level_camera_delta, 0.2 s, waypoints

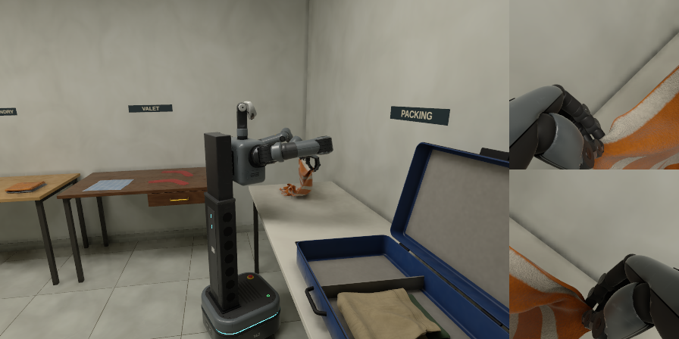R 378 477 1863, 10 100 0, 99 -10 11, 1, tips 20 42 121, 25 60 125, 6 58 125, -13 52 121. L 339 456 2113, 7 100 2, -100 7 1, 0, tips 18 -45 120, 25 -59 125, 6 -60 126, -13 -52 121. Base. Camera 723, 0 25 97, 100 2 0

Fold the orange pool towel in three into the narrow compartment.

R501481483500496498499t502528485i498477490m500489495r500500500 L498490493499496497500t504474486i498522490m500514494r500500500 B500500500
